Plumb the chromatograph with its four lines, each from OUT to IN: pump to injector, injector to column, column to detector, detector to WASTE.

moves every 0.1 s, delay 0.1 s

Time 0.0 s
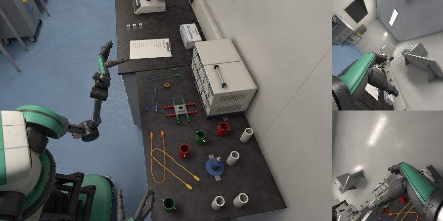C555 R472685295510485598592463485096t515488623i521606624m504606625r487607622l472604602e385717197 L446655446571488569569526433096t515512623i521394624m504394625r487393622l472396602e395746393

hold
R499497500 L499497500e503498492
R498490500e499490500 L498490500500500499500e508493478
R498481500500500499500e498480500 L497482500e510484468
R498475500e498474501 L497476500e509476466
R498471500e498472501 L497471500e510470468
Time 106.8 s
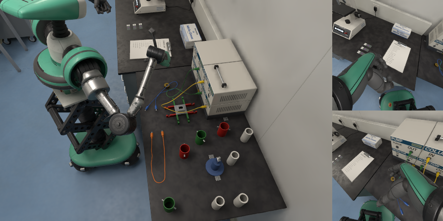C555 R488682462451573547585529544088t515488623i519605624m504578621r487587622l473595607e455686366 L405682571532573440435471430013t517473606i518433608m506457574r490459566l479461559e293658560

Rm502478461r505468448l506454454
Rr502493472l504482458
Rm500499493r500499492
Rm500500498r500500498l501500496
R500501498t500504501i499491501r500500496l501501498
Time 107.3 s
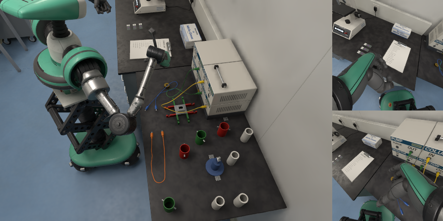C555 R488682462451573547585529544071t515488623i516605624m506543575r490540570l479538561e455686366 L405682571532573440435471430013t517473606i518433608m506457574r490459566l479461559e293658560

R499504493500501499500t500510501i499485501l500501498
R498509486500502498500t500511501i500485496
R497515477500504497500t500511500i500487489
R496521469499505497500t500510495i501487483
R495526462499505496500t500512488i501489488
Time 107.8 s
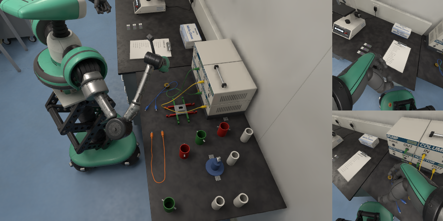C555 R487688453456575549588526540043t515504624i515581614m506544574r490540566l478539560e445699367 L405682571532573440435471430013t517473606i518433608m506457574r490459566l479461559e293658560

R494529457499506495500t500512484i501490494
R494530455499507495500t500510487i501490499
R494530455499506495500t501511493i501494500
R495531455498506495500t501510497i500496499
R495531455498506495500t501504499
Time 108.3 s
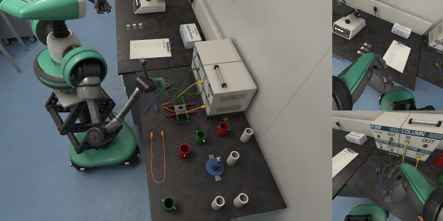C555 R484702433467578553593519530021t516520607i517569608m506544574r490540566l478539560e423714369 L405682571532573440435471430013t517473606i518433608m506457574r490459566l479461559e293658560

R495530455498506495500t500501500i500499500
R494530455498506495500i500499500
R494531456498507495500t500503500
R495531456498507495500t501504499i501496499m500500499
R495530456498507495500t500501500i500499500m500500499
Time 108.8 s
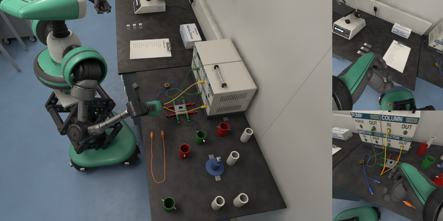C555 R482718410481582554598511518016t517524607i517567608m506544574r490540566l478539560e397720378 L405682571532573440435471430013t517473606i518433608m506457574r490459566l479461559e293658560

R495530455498507495500t500502499i500497499
R495530456498507495500t500501500i499502500m500500501
R494529458497506496500i500502500
R495526462497505496500
R496522469498505497500
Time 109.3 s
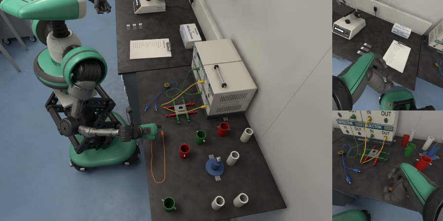C555 R479735386495585552600502506013t517527606i517567607m506544575r490540566l478539560e383721387 L405682571532573440435471430013t517473606i518433608m506457574r490459566l479461559e293658560

R498515479499504497500
R498509488
R499503495
hold
hold
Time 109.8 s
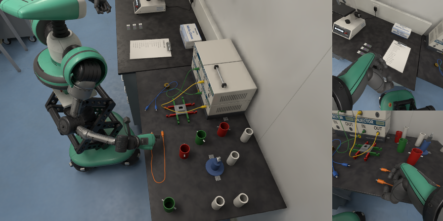C555 R478740379499586552600500502013t517527606i517567607m506544575r490540566l478539560e382721388 L405682571532573440435471430013t517473606i518433608m506457574r490459566l479461559e293658560

hold
R502503503
R504506507
R506511512
R507515514
R505517512
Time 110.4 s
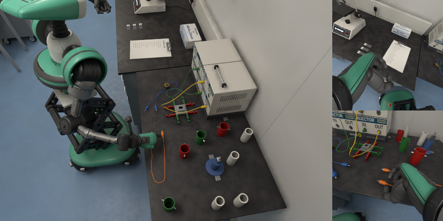C555 R481744384499586551600500502013t517527606i517567607m506544575r490540566l478539560e383722390 L405682571532573440435471430013t517473606i518433608m506457574r490459566l479461559e293658560

R503517508
R502512504
R501508501
hold
hold
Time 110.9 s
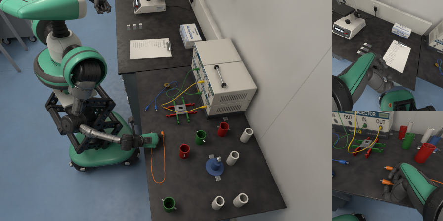C555 R482750386499586551600500502013t517527606i517567607m506544575r490540566l478539560e383723393 L405682571532573440435471430013t517473606i518433608m506457574r490459566l479461559e293658560

hold
R500500500
hold
R500501500
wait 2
R500501500
Rt500504500i500495500
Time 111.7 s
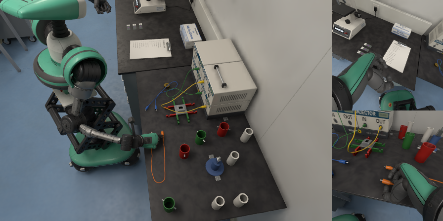C555 R482750386499586551600500502013t517527606i517567607m506544575r490540566l478539560e383724393 L405682571532573440435471430013t517473606i518433608m506457574r490459566l479461559e293658560

hold
hold
Rt500503500i501496500
Ri501496501
Ri501496501
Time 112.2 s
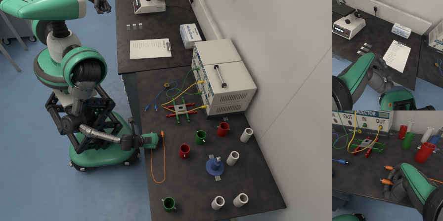C555 R482750386499586551600500502006t518532606i518562607m506544575r490540566l478539560e383724393 L405682571532573440435471430013t517473606i518433608m506457574r490459566l479461559e293658560

R500502500t500502500i500495500
Rt500503501i500495500
R499501500t500505498i500494497m500500499
Rt501516491i503484490m500500497r500500497l501500498
Rt503525483i506477482
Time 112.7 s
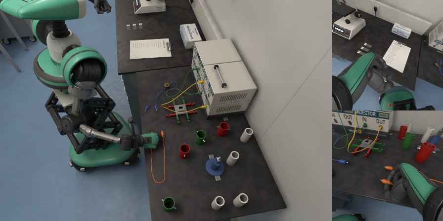C555 R482750386499586551600500502001t518534606i519557607m506544573r490540566l479539559e383724393 L405682571532573440435471430013t517473606i518433608m506457574r490459566l479461559e293658560

Rt504528481i506475480m500500497r500500497l501500497
Rt504527481m500500497r500500497
Rm500500497r500500497l501500497
Rm500500497r500500497
Rm500500497r500500497l500500498
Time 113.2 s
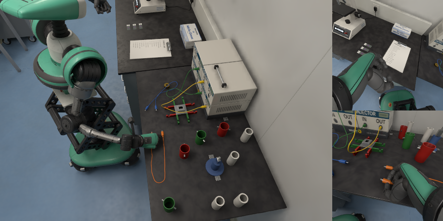C555 R481750386499586551600500502000t518536605i518558608m506544569r490540561l479539555e383723393 L405682571532573440435471430013t517473606i518433608m506457574r490459566l479461559e293658560

Rm500500497r500500497l500500498
R501500500
R501497500m500500497r500501498l500501498
R501489501
R501479501t503523484i505476482m500501497
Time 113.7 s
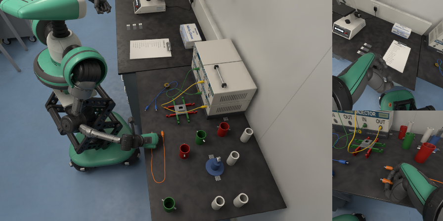C555 R482748386499586551600500502000t518536606i518558608m506544564r491540557l479540552e383723392 L405682571532573440435471430013t517473606i518433608m506457574r490459566l479461559e293658560

R501468501500502501500t503519488i505479486m500501497r499501498l500501498
R503459501500505502500t502515491i504483489
R505452503500507502500t501512493i503486492m500501499
R507448504500509503500t502515491i504484490r500502500l500501500
R508446506500511504500t502518489i504481487m500500501
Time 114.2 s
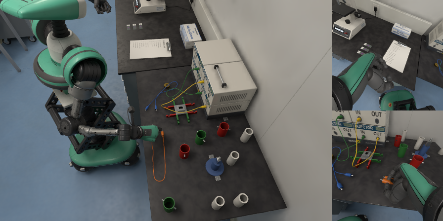C555 R483730387501586551600502494001t518535606i518558608m506545561r490541555l478541550e384721387 L405682571532573440435471430013t517473606i518433608m506457574r490459566l479461559e293658560

R509447506500513504500t503521487i505479485
R512453508501514504500t503523484i505477482
R516462511502514505500t504525482i506475480
R522472514502515505500t504526481i506474479
R527482517502517505500
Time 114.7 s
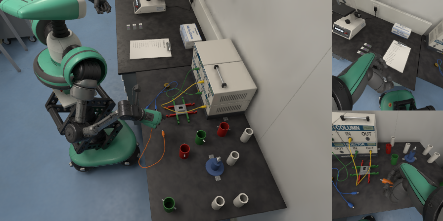C555 R490706391506586551595510471001t518535606i519558608m506545562r490543556l478542550e395716374 L405682571532573440435471430013t517473606i518433608m506457574r490459566l479461559e293658560

R531490520502518505500
R533494522502518506500
R534496522502519505500
R534498522503519505500
R534500522503519505500
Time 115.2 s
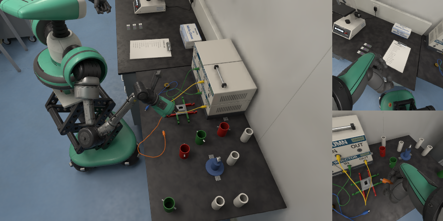C555 R509701402516585551577522440001t518536606i518558608m506545562r490543556l478542550e420708364 L405682571532573440435471430013t517473606i518433608m506457574r490459566l479461559e293658560

R533502522503519505500
R533503522504519504500
R533504522505519504500
R532505521505519504500e538474502
R529507520504519504500e534472502
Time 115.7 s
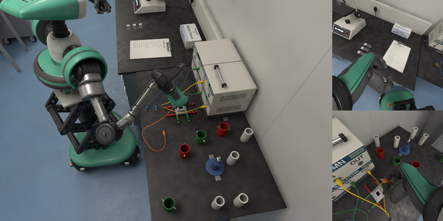C555 R525703413524583550554531422000t518536606i518558608m506545562r490543556l478542550e438699363 L405682571532573440435471430013t517473606i518433608m506457574r490459566l479461559e293658560

R524508517504519503500e529474503
R519510513505519503500e523478504
R515511510505517502500
R511510508505515502500
R507509506504512501500t503524483i506475480
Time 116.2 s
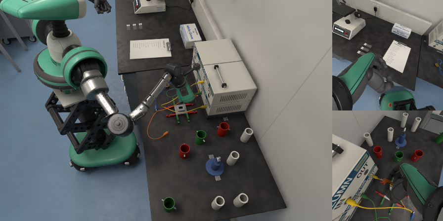C555 R537708420537581546522541411000t518536606i518558608m506545562r490543556l478542550e454685365 L405682571532573440435471430013t517473606i518433608m506457574r490459566l479461559e293658560

R504505503503509501500t502521486i505478483m500501499r499501499
R502503501502505501500t502517489i504481487m500501498r499501498l500501499
Rt501513493i503485491
R500500500500500500500t501512493i503486491m500499500r500501499
Rm500499501r500500501l500499501
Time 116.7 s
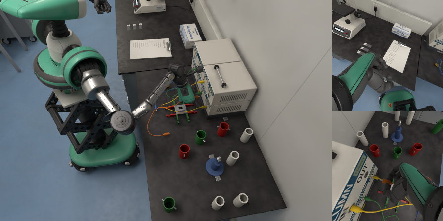C555 R538710421540580545514544411001t518535606i519557608m506546560r489543554l478543550e456683366 L405682571532573440435471430013t517473606i518433608m506457574r490459566l479461559e293658560

hold
R500500501
R501500501
R508501502500501501500
R515501504500502502500
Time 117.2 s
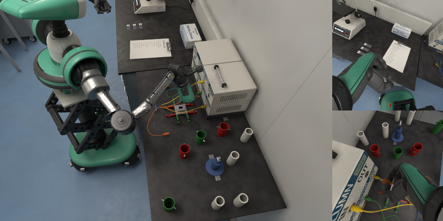C555 R539710421540580545514544411001t518535606i518557608m506545561r490543555l477542550e456683366 L405682571532573440435471430013t517473606i518433608m506457574r490459566l479461559e293658560

R520501505499503503500e518449504
R522502503499503504500t502516492i503484490m500500501l501500500e518423509
R521500501499503503500t502518489i504482487e514426514
R516498501500502501500t503521487i505479485
R510500503t504524485i505477483
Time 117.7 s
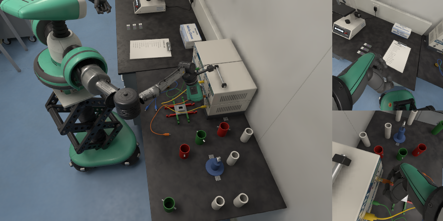C555 R549711422538582542507543410001t518535606i519557608m506545562r490543556l478542550e464655370 L405682571532573440435471430013t517473606i518433608m506457574r490459566l479461559e293658560

R507500501t503523485i505478483
R505499500t503519489i504481487m500501499r500501499l500501499
Rt503515492i503484490
Rt504518489i504482487
Rt505521487i505479485m500499501r500499500l501499501
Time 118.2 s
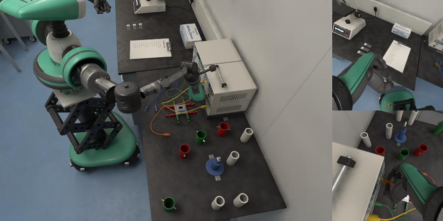C555 R551711423538582542507543410001t516535606i519557608m506546561r490544555l477543550e466649373 L405682571532573440435471430013t517473606i518433608m506457574r490459566l479461559e293658560

Rt505524484i505477482
R502500501t506527481i506475479
R500500500
R497500500500500499500
R495499499500500498500
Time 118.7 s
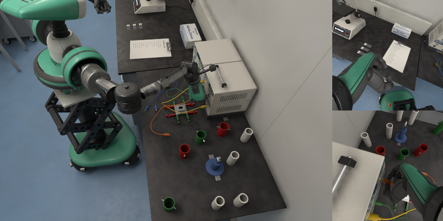C555 R551710423538582543507543410001t517536606i519557607m506545562r490543555l478542550e466650372 L405682571532573440435471430013t517473606i518433608m506457574r490459566l479461559e293658560

R497498499500501498500t505525483i506476482
R501497500t504521486i505479485m500501499r500501499l500501499
R504498501500501499500t503517490i504483489m500501498
R505499502t503513493i503486492
R504499501i503487492
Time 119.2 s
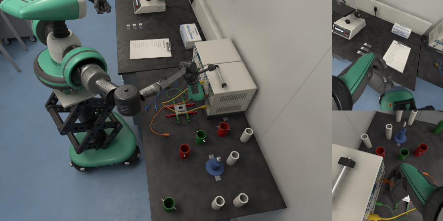C555 R551710423541581542507543410001t517535606i518557608m506546561r490544554l478543550e465651372 L405682571532573440435471430013t517473606i518433608m506457574r490459566l479461559e293658560

Rt503514492i503485491m500500501r500500501l500499501
Rt503517490i504483489
Rt503520488i504481487m500499502
Rt504523485i505478484
R503499501t504526482i506475480l501500500
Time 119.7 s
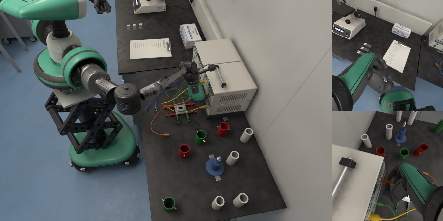C555 R551710423541581542507543410001t517535606i518557608m506545562r490544555l477542550e465651372 L405682571532573440435471430013t517473606i518433608m506457574r490459566l479461559e293658560

R505500501t505527481i507475479
R507499502
R508499502
R510499502
R511499502
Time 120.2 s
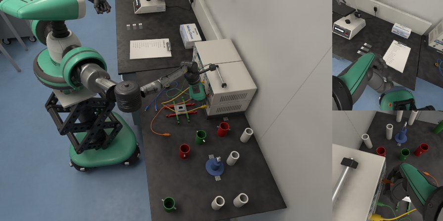C555 R552710423541581542506543410001t516536605i518558608m506545563r490544556l478542550e466649373 L405682571532573440435471430013t517473606i518433608m506457574r490459566l479461559e293658560

R511500502
R510499502
R512499502
R514500502
R502502501500500500500
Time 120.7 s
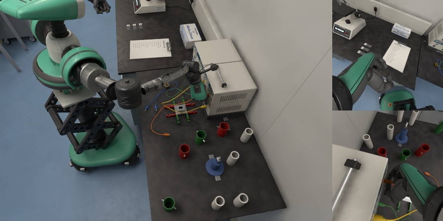C555 R554710423541581542506543410000t514537605i518558608m506545563r490544556l478542550e467647375 L404682570532573440435471430013t517473606i518433608m506457574r490459566l479461559e293658560

R501501500
R502501501
hold
hold
hold
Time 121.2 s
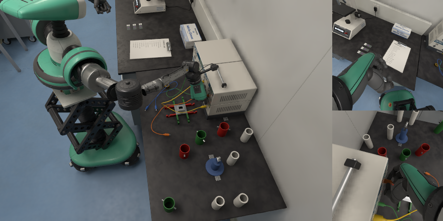C555 R554710424541581542506543410000t515536605i518558608m506545563r490544556l478542550e467647375 L405682571532573440435471430013t517473606i518433608m506457574r490459566l479461559e293658560

R501499501
R500499501500499499500t506525482i506474480
hold
hold
R500499501
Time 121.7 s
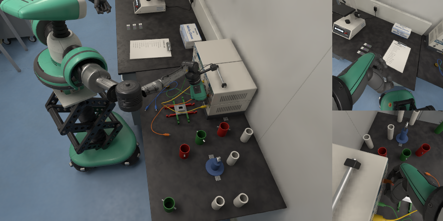C555 R554710423542581542507543410000t515536605i519558608m506545563r490544556l478542550e466648374 L405682571532573440435471430013t517473606i518433608m506457574r490459566l479461559e293658560

hold
hold
R499499501
hold
R498499501
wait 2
R501499501t504520487i504479485
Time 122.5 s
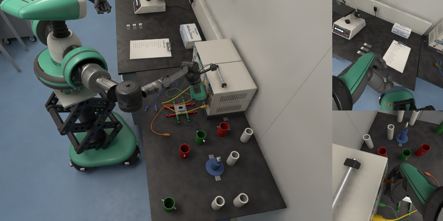C555 R553710423542581542507543410000t515536605i519558608m506545563r490544556l478542550e466649373 L406682571532573440435471430013t517473606i518433608m506457574r490459566l479461559e293658560

R502499501t501507496i501492496
Rt500499500i500500501
R502499501i500501500
R502500501t501498500i500501499
Rt501497500i500501499
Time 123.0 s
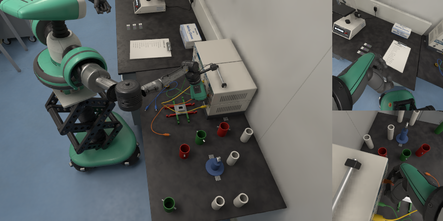C555 R554710423542581542507543410002t515535605i518560609m506545563r490544556l478542550e467648374 L405682571532573440435471430013t517473606i518433608m506457574r490459566l479461559e293658560

Rt501494501i500504499m500500502r500499501l500499501
Rt501495501i499504500m500499506r500497503l501497503
Ri499504500m500498507r500498503l501498505
R499497498t501497500i499503500m500499507r500498506
R498494497m500500505r500499505l500501504
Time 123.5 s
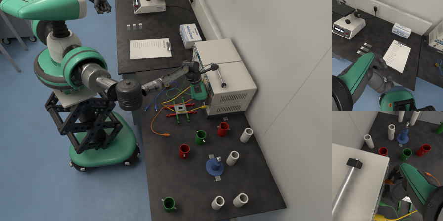C555 R554710424542581542508543410010t516529606i517565608m506544568r490541558l479539553e467648374 L405682571532573440435471430013t517473606i518433608m506457574r490459566l479461559e293658560

R496488496i500501500m500500504l500500503
R492482494m500500502r500500502l500500503
R485478492r500500502
R478479493500499500500r500500502e490561484
R473484495r500500502l501500501e491574492
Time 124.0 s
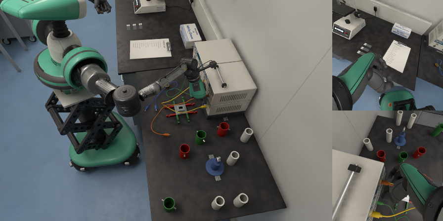C555 R551703421542581542507543410013t517527606i517567608m506543574r490540564l478540558e464654369 L405682571532573440435471430013t517473606i518433608m506457574r490459566l479461559e293658560

R472490495500500500500m500500501e491561499
R476496494e490538499
R483499496
R491500498
hold
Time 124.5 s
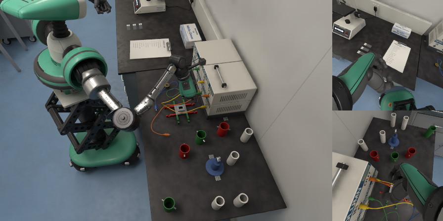C555 R538698419542580543508543410013t517527606i517567608m506543574r490540566l479539559e459681367 L405682571532573440435471430013t517473606i518433608m506457574r490459566l479461559e293658560

R499500499
hold
R500500500
B499500498
B497501489
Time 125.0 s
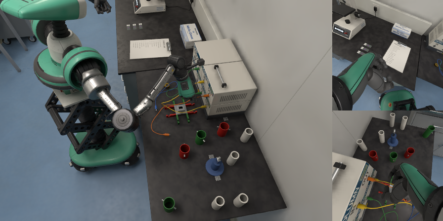C555 R537698418541581542508543410013t517527606i517567608m506543574r490540566l479539559e459682367 L405682571532573440435471430013t517473606i518433608m506457574r490459566l479461559e293658560

B492503472
B487506455
B483507443
B482508439
B483507443
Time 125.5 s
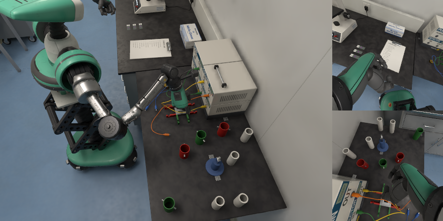C555 R527698398546581537497543410013t517527606i517567608m506543574r490540566l479539559e443681356 L413682565525573436427471438013t517473606i518433608m506457574r490459566l479461559e300658567

B487505456
B493503474
hold
hold
hold
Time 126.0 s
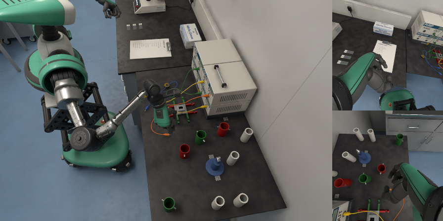C555 R511698376551580531486543411013t517527606i517567608m506543574r490540566l479539559e422682346 L421682556516573434420471448013t517473606i518433608m506457574r490459566l479461559e309658574

hold
hold
hold
hold
hold
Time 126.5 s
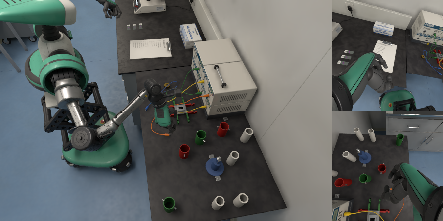C555 R512698376551581531486543411013t517527606i517567608m506543574r490540566l479539559e423681346 L421682556516573434420471448013t517473606i518433608m506457574r490459566l479461559e309658574

R498505502498500500500
R494512504496499500500
R489522508493498499500
R486531511490498499500
R482540514487498499500
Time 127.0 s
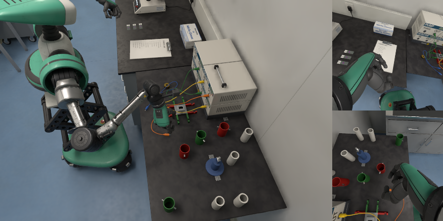C555 R510703378550582527487538408013t517527606i517567608m506543574r490540566l479539559e421684346 L421682556516573434420471448013t517473606i518433608m506457574r490459566l479461559e309658574

R479546515486498499500e492502497
R478549517485497499500
R478548517485497499500
R481543515486497499500
R483537512489498499500
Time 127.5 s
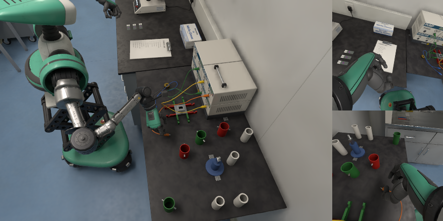C555 R500727385551586507492514401013t517527606i517567608m506543574r490540566l479539559e420684345 L421682556516573434420471448013t517473606i518433608m506457574r490459566l479461559e309658574

R488527509492498499500
R491518507495498500500
R496508503497499500500
R498503501
hold
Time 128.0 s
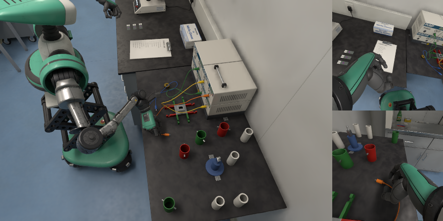C555 R494739389552585497495500400013t517527606i517567608m506543574r490540566l479539559e422689349 L421682556516573434420471448013t517473606i518433608m506457574r490459566l479461559e309658574

hold
R504503498500501500500
R508507496500502500500
R513512494501503500500
R515516493501503500500
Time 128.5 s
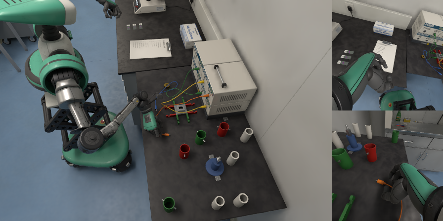C555 R496741388552585496493500400013t517527606i517567608m506543574r490540566l479539559e422691349 L421682556516573434420471448013t517473606i518433608m506457574r490459566l479461559e309658574

R513518494500503500500
R508517496
R504512499
R501508500
hold
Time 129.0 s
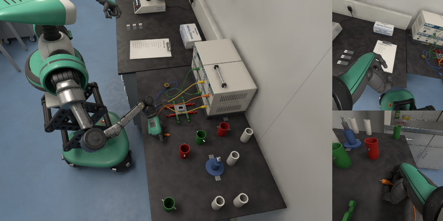C555 R501749386552585494489500401013t517527606i517567608m506543574r490540566l479539559e422697353 L421682556516573434420471448013t517473606i518433608m506457574r490459566l479461559e309658574

hold
Rt500500501
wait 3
Rt500502500i500497500
R500502499t500505500i500495500
hold
Ri501495500
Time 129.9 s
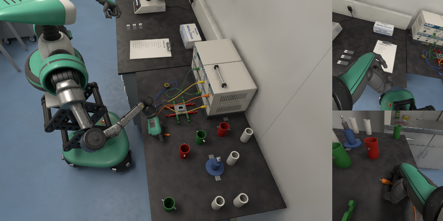C555 R501749386552585494489500401008t518530606i518564607m506543574r490540566l479539559e422698353 L421682556516573434420471448013t517473606i518433608m506457574r490459566l479461559e309658574

R500501500i501495500
Rt500502500
Ri500495500
R500502500t500499500i500499500
Rt501511495i502489494m500500498r500500499l500500499
